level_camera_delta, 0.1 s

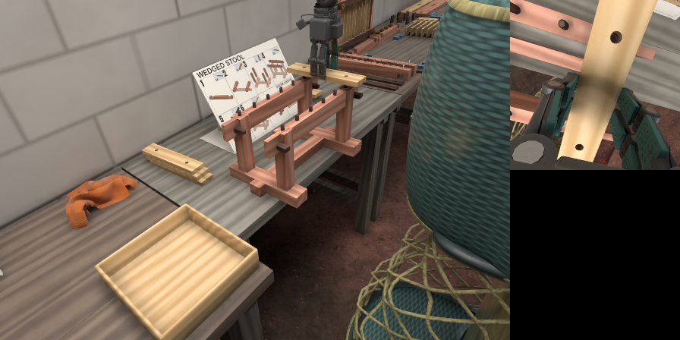R 174 374 1015, 0 100 1, 67 -1 74, 52. Base. Camera 1438, -6 59 81, 100 10 0

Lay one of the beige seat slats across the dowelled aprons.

R499504498499500500490 B500500500
